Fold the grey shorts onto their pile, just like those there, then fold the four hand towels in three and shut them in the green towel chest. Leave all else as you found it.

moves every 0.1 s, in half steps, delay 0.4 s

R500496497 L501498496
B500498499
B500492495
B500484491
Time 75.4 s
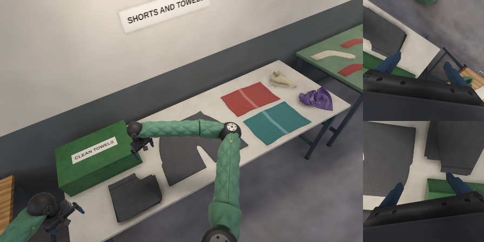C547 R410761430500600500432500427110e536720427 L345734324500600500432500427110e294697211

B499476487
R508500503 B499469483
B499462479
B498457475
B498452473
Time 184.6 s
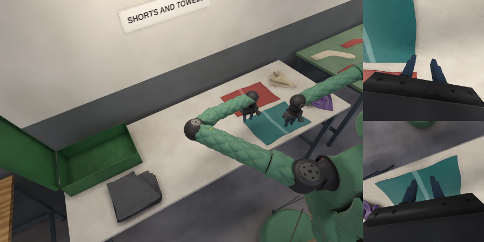C547 R640792488501600500407501463034e752691508 L581797515500600500405500469038e492714433

R432552475502492501500 L515538543502488501500
R451538482502494501500e438536507 L511526533502490501500
R472524487499496502500e459524502 L509518519
R489526492e476526502 L504522508501498498500
R498536496e485536504 L503534500
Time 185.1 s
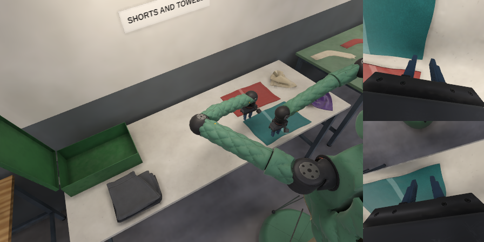C547 R619807482501600500410501455034e727701512 L584808528500600500410500457033e499718444

R501542498502500501500e489542505 L501542498
R503542500 L503542500
R503530500 L501528498
R501514498 L502516497
R501508498 L502508497
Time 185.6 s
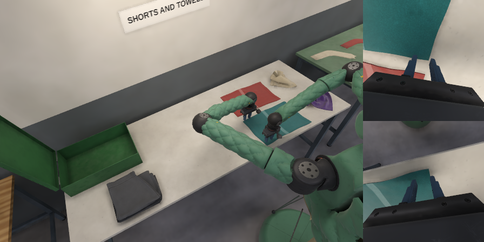C547 R614816480500600500412500453034e721705513 L585816532500600500411500453033e501721446

R502508497500500500490 L502506497502500501490
R504506498500500500490 L504506498500500500490
R504506501500500500490 L504506498499500502490e511506513
R506506502e497510500 L504506501499500502494e514504515
R506506502500500500491e506514502 L506506502500500500490
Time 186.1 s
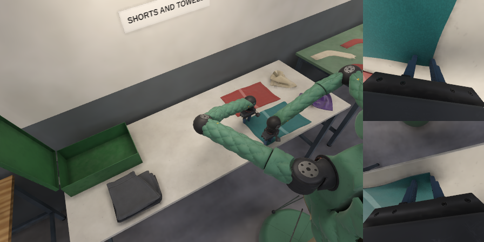C547 R613823480500600500412500453034e720710513 L585823532501600500411501454033e502725447

R509504501e509516501 L507506500500500500492
R509506501500500500496e506512502 L507506500499500502493
R510506503 L509506501
R512506501 L509506501500500500500
R510506500 L509506501
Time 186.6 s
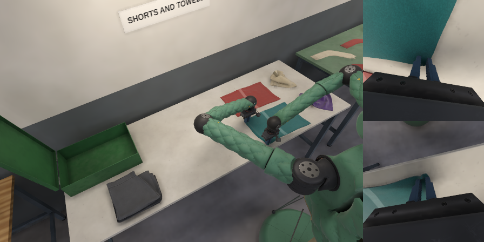C547 R614823480500600501412500453011e721710513 L586823532500600501412501453012e502725449

R510506500 L506506502
R510506500 L506506502
hold
R506506499498500499500 L504506501
hold
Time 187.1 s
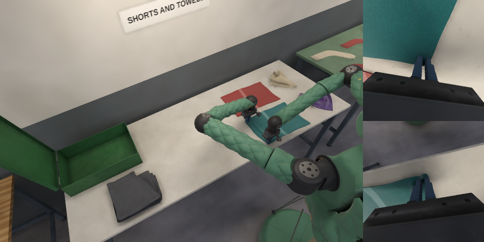C547 R615823481500600501412500453009e722710514 L587823533500600500412500453009e503724450

hold
hold
R507502497 L503502500
R508498499 L504498501
R507488500 L507488500
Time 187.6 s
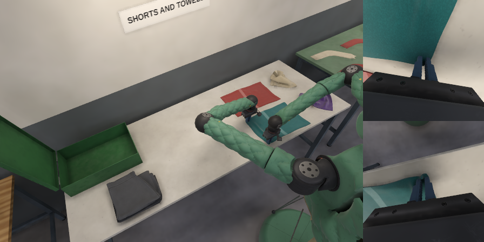C547 R616823482500600500412500453009e723710514 L588823533500600500411500453009e504724450

R509478501 L509478501
R510472500 L509472501
R508470499 L509470501500500500495
R506476499 L507476500
R506486499 L506486499
L503492500
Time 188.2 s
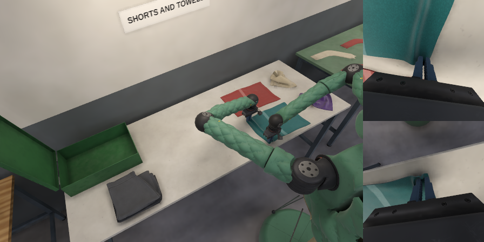C547 R617821483500600500412500453008e725709513 L589821534500600500411500453006e504724451

hold
R501498498
hold
hold
hold
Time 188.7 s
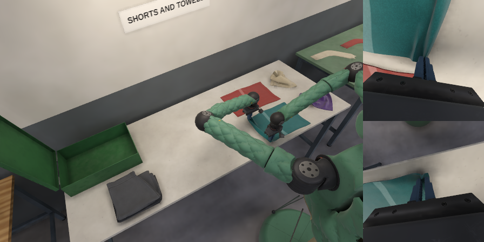C547 R618817483500600500412500453008e727706513 L590817535500600500411500453003e504722451

hold
hold
R504498498 L504498498
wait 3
R501498498
hold
R506496499 L506494499
R509492501 L510490503
R518484506 L520482507
R529474511499500502500 L528474513500500503500
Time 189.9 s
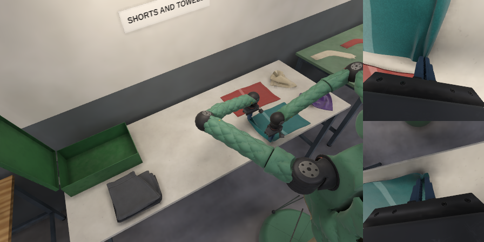C547 R618817483500600500412500453008e727706513 L591817535500600500411500453003e504722451

R535468516498500503500 L534468515
R537466517e548484495 L537464517499500504500e534486535
R535466516499500502500 L537464517e536486536
R534466515499500502500 L535466516e534490532
R535466516 L534466515499500502500
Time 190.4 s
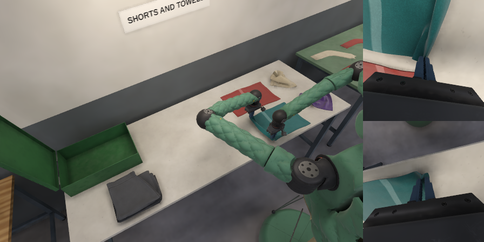C547 R624812485499600499412499453008e735703513 L596812537499600500411499454003e508720455

R535466516499500502500 L535466513
R534468517498500506500e555494493 L537466517498500506500
R537476517493500513500e576510491 L540476517495498514500
R540486517490500517500e588530487 L540484517490498520500
R540498517488500523500e592548483 L537496514488500523500
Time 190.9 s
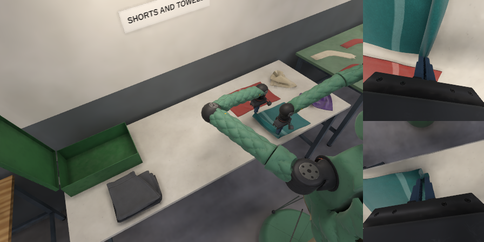C547 R632805490498600499412497453008e745699511 L604805541497600498411497454003e514716460

R534506517487500525500 L535504516488500526500
R529516514487500525500 L531516515487500528500
R528522513487500525500 L528522513486500527500
R528528513487500525500 L527526510487500525500
R527528510487500525500 L527528510490500525500
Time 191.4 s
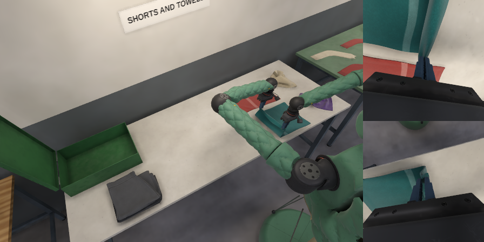C547 R642801496480597489414477454008e771704506 L615801547480597490414477454003e533710475

R527530510488502523500 L527528510490502525500
R526528512489502522500 L526528512488502523500
R526530512488500523500e552568469 L525528513488500523500
R525528513488500523500e548568468 L523528512490500525500
R526526512489500522500e541570468 L526526512491500523500
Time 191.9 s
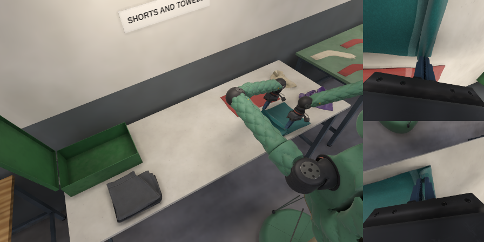C547 R649808499461589479421455458008e788718500 L622808550460589479421455458003e550712485

R528526513490500520500e538564468 L529524511490500520500
R531520515490500517500 L532518514493500517500
R528514513493500513500 L528514513495502511500
R519506509 L520506510498502506500
R510500503500500500495 L510500503
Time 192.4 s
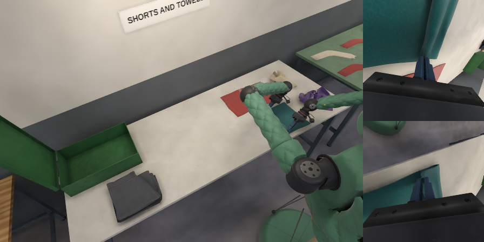C547 R658817504442575469434434465008e806737489 L630817555441575469434434464003e577720495

L503498500500500500500
R498498499
hold
L500498497
hold
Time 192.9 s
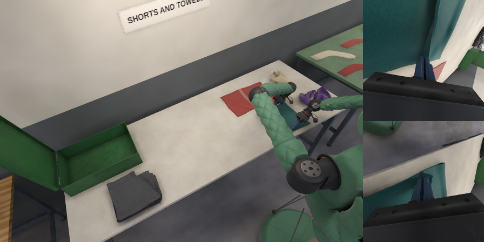C547 R663819506438571467437429467000e810741485 L635819558437571468438429467003e586724497

hold
hold
R500496497 L495494496500500500510
R500494497 L494490495500500500514
L494488495498500499500
R501492498502500501510 L496490495
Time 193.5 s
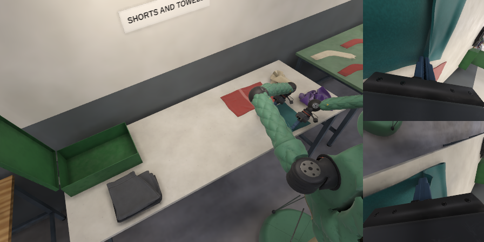C547 R663820506438571467437430467000e810742485 L635819558437571468438429467003e586724497

R508490503501500498506 L504488501502500497500
R517486507504500495510 L517484507504500495506
R533474516505500489500 L537476517505500489500
R546464521507500483517 L551468525507500483506
R548454522512500477500e507444500 L551456525512500477500
